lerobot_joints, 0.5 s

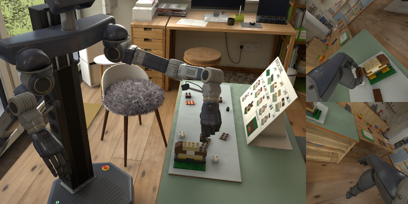R joints 99 47 -62 135 60 -100 11, 335 -329 894, 0 0 -100, 100 1 0, 96, tips 15 -12 123, 21 106 124, 4 106 125, -13 107 122, -28 104 102. L joints 27 76 -59 57 81 -76 -35, 638 133 892, -1 1 -100, -54 84 1, 16, tips 15 -24 124, 16 -65 125, 7 -45 63, -10 -43 56, -22 -42 51. Torso joints 472. Base. Camera 1083 -692 1601, -56 65 -51, 76 65 0
{"right_j1.pos": 98.9, "right_j2.pos": 46.9, "right_j3.pos": -62.3, "right_j4.pos": 134.8, "right_j5.pos": 59.8, "right_j6.pos": -100.1, "right_j7.pos": 10.7, "right_grip.pos": 100, "right_thumb_x.pos": 15.0, "right_thumb_y.pos": -12.0, "right_thumb_z.pos": 123.1, "right_index_x.pos": 21.1, "right_index_y.pos": 105.6, "right_index_z.pos": 124.2, "right_middle_x.pos": 4.0, "right_middle_y.pos": 106.3, "right_middle_z.pos": 125.3, "right_ring_x.pos": -12.5, "right_ring_y.pos": 106.7, "right_ring_z.pos": 121.6, "right_little_x.pos": -28.1, "right_little_y.pos": 104.4, "right_little_z.pos": 102.2, "left_j1.pos": 27.2, "left_j2.pos": 75.6, "left_j3.pos": -59.4, "left_j4.pos": 57.1, "left_j5.pos": 81.1, "left_j6.pos": -76.0, "left_j7.pos": -34.9, "left_grip.pos": 17, "left_thumb_x.pos": 14.7, "left_thumb_y.pos": -24.1, "left_thumb_z.pos": 124.0, "left_index_x.pos": 15.8, "left_index_y.pos": -65.1, "left_index_z.pos": 125.2, "left_middle_x.pos": 6.7, "left_middle_y.pos": -44.9, "left_middle_z.pos": 62.9, "left_ring_x.pos": -10.2, "left_ring_y.pos": -42.6, "left_ring_z.pos": 56.0, "left_little_x.pos": -21.9, "left_little_y.pos": -41.8, "left_little_z.pos": 50.5, "t1.pos": 472.3, "forward.pos": 0.0, "left.pos": 0.0, "turn_left.pos": 0.0}

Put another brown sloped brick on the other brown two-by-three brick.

{"right_j1.pos": 99.0, "right_j2.pos": 46.9, "right_j3.pos": -62.3, "right_j4.pos": 134.8, "right_j5.pos": 59.9, "right_j6.pos": -100.0, "right_j7.pos": 10.6, "right_grip.pos": 100, "right_thumb_x.pos": 14.9, "right_thumb_y.pos": -12.0, "right_thumb_z.pos": 123.1, "right_index_x.pos": 21.1, "right_index_y.pos": 105.6, "right_index_z.pos": 124.2, "right_middle_x.pos": 3.9, "right_middle_y.pos": 106.3, "right_middle_z.pos": 125.3, "right_ring_x.pos": -12.6, "right_ring_y.pos": 106.7, "right_ring_z.pos": 121.6, "right_little_x.pos": -28.2, "right_little_y.pos": 104.3, "right_little_z.pos": 102.2, "left_j1.pos": 24.5, "left_j2.pos": 75.6, "left_j3.pos": -59.3, "left_j4.pos": 54.1, "left_j5.pos": 80.9, "left_j6.pos": -74.9, "left_j7.pos": -36.5, "left_grip.pos": 0, "left_thumb_x.pos": 16.7, "left_thumb_y.pos": -41.1, "left_thumb_z.pos": 119.5, "left_index_x.pos": 17.6, "left_index_y.pos": -49.2, "left_index_z.pos": 120.0, "left_middle_x.pos": 6.8, "left_middle_y.pos": -44.9, "left_middle_z.pos": 62.9, "left_ring_x.pos": -10.3, "left_ring_y.pos": -42.8, "left_ring_z.pos": 55.8, "left_little_x.pos": -21.4, "left_little_y.pos": -41.5, "left_little_z.pos": 51.1, "t1.pos": 472.3, "forward.pos": 0.0, "left.pos": 0.1, "turn_left.pos": 0.0}
